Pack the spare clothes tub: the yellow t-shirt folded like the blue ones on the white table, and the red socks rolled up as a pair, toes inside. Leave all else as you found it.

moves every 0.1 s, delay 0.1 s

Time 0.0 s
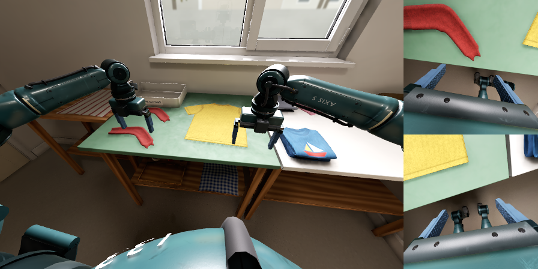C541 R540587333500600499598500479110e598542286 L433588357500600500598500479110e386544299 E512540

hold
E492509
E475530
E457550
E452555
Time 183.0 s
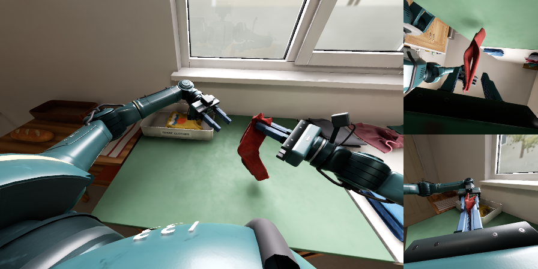C542 R537563327430500571570486570004e625562231 L518578343567531432571500570050e427565328 E522542

L501500500500500500500
hold
L500500500
R500496500e500496500 L500496499e499495500
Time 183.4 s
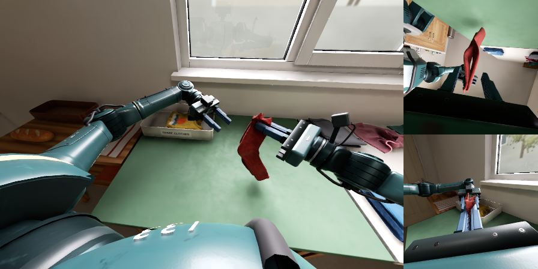C542 R537563327430500571570486570004e625562231 L518578343567531433571499570050e427565328 E522542

R500490500e500490500 L500490500e499488500
R500483500e500483500 L500483500e500482500
R500478500e500477500 L500477500e500479500
R500472500e501473500 L500473500e499476500
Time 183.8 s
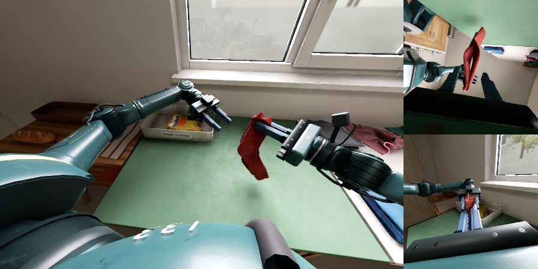C542 R537563327430500571570486570004e625562231 L518578343567531432571499570050e427565328 E522542

R500474500e501475500 L500474500e499477501
R500480500e500480500 L500479500e499480500
R501481500e500481499 L500481500e500481500
R500480500e500480500 L500481500e500480500
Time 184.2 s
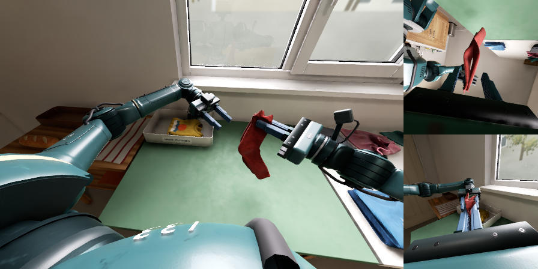C542 R537561327430500571570486570004e626560231 L518576343567531433571499570050e427564328 E522542

R500480500e500480500 L500481500e500480500
R500481500e500481500 L500481500e500481500
R500481500e500481500 L500481500e500481500
R500481500e500481500 L500481500e500481500
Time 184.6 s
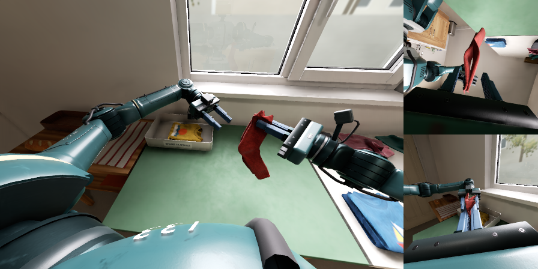C542 R537561327430500571570486570004e626560231 L518576343567531432571499570050e427564328 E522542

R500482500e500482500 L500481500e500481500
R500484500e499484499 L500484500e500482500
R500489500e499488499 L500489500e500485499
hold
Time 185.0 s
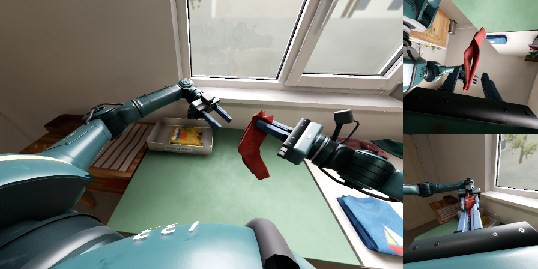C542 R537561327430500571570486570004e625561231 L518576343567531432571499570050e427564328 E522542

hold
hold
hold
hold
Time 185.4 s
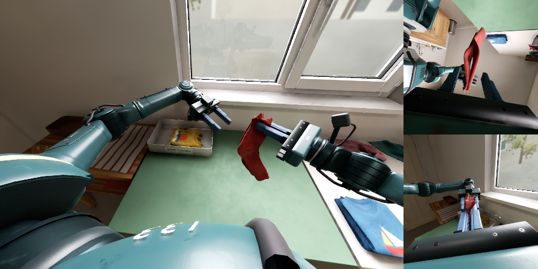C542 R537563327430500571570486570004e625562231 L518578343567531433571499570050e427565328 E522542

hold
R500500500499500501500
R500500500496500504500
R500500500491500509500
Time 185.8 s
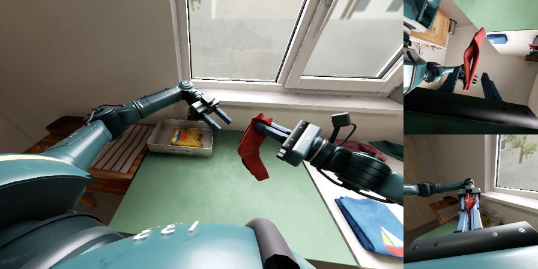C542 R537563327430500571571488570004e625562231 L518578343567531432571499570050e427565328 E522542

R500499500486500515500
R500499500480500520500
R500500500475500525500
R500500500471500530500
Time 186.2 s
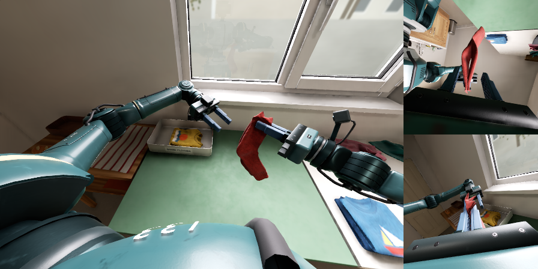C542 R537563327430500571569523568004e625562231 L518578343567531432571499570050e427565328 E522542

R500500500467499534500
R500500500464499537500
R501500501461500539500
R500500500459500541500
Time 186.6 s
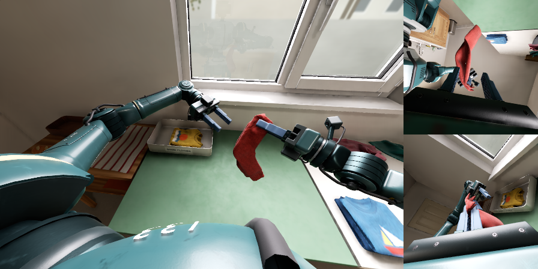C542 R537563327430500571540582540004e625562231 L518578343567531432571499570050e427565328 E522542

R499500500458500542500
R500500500459500542500e501499501
R500500500460500541500
R501499500461500540500e501497500
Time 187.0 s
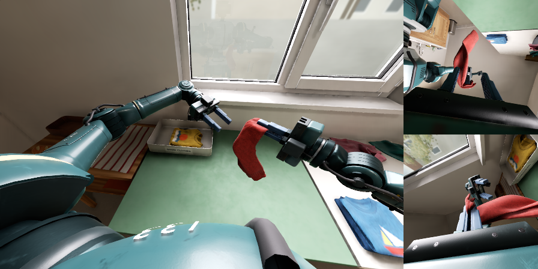C542 R537563327430500571481596481004e625563231 L518578343567531432571499570050e427565328 E522542

R500500500463500537500
R500500500467500534500
R500500500471500530500
R500500500475500525500
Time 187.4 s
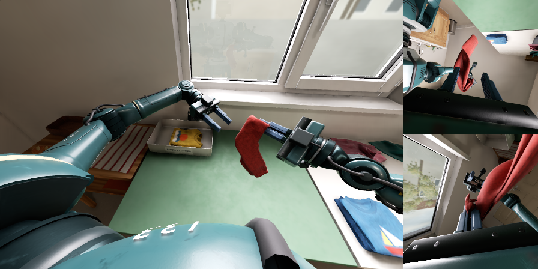C542 R537563327430500571439552440004e625561231 L518578343567531432571499570050e427565328 E522542

R500500500480500520500
R500500500486500515500
R500500500492500509500
hold
